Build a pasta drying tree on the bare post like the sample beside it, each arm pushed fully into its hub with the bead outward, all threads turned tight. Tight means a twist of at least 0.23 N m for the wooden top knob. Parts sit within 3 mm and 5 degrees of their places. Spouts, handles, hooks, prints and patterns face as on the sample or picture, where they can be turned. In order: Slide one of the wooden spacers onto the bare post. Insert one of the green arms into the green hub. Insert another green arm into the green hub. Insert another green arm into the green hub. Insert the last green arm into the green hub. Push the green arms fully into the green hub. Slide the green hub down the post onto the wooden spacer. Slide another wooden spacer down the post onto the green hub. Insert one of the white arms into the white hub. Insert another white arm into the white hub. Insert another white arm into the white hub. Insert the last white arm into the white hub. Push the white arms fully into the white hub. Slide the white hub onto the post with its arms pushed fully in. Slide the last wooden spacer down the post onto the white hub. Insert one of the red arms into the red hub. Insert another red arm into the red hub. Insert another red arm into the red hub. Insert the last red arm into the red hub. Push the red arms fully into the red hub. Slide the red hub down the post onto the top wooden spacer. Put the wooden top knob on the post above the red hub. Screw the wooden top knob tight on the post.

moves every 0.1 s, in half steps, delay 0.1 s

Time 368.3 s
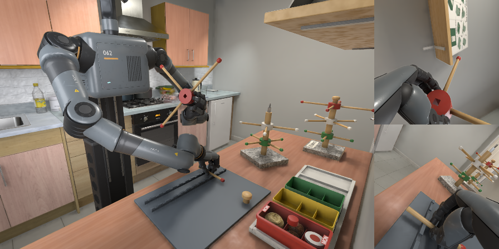C517 R524610435515598512574481565003t516538622i524557624m506557624r487540563e424537383 L502528424453446430414509551046t517486623i526424625m506424624r486457556e497535551

Rr500500497
hold
Rr500501497
R500496500
R500488500
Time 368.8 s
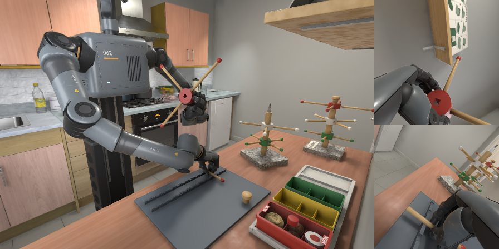C517 R524610435515598512574481565003t516538622i524557624m506557624r487541559e424537382 L502528424453446430414509551046t517486623i526424625m506424624r486457556e497535551

R500478500502500499500r500501498
R500464500506502498500
R496454493516502497500
R492450479527502494500
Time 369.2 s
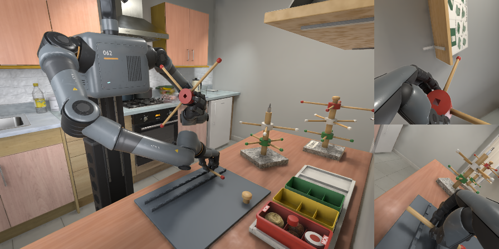C517 R524606435515598514574479564003t516538622i524557624m506557624r487542557e424535380 L502528424453446430414509551046t517486623i526424625m506424624r486457556e498535551

R488448464535504492500
R484440453537506491500
R481434443538506493500
R481430435538504493500
